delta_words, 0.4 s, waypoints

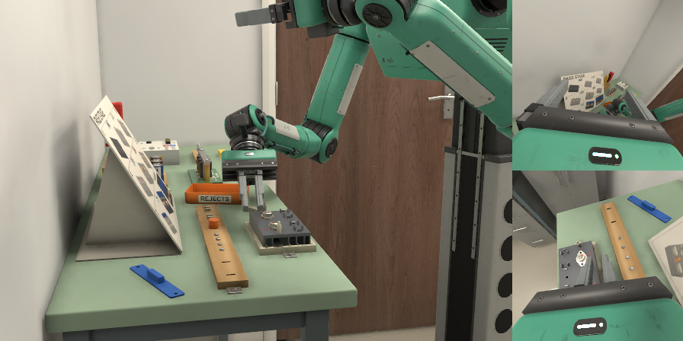R -10 312 1151, 7 65 -76, -100 0 -9, 18. L 22 -44 967, -73 7 68, 66 -18 72, 110. Base. Camera 388, 0 21 98, 100 1 0

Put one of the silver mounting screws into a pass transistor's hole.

R left 46 down 17 near 73 tipaway 2 cw 9 L near 1 tipaway 0 B500499500
